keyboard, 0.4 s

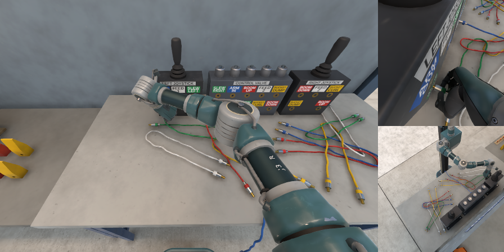R -119 486 529, -34 85 40, 93 37 0, 2, tips 17 35 105, 18 59 108, 7 45 62, -10 43 56, -22 42 50. Base. Head 0 47. Camera 520, 0 73 68, 100 0 0

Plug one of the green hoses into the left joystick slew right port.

> a2 r1 w12 x2 thumb 1 4 -4 index 2 -3 -5
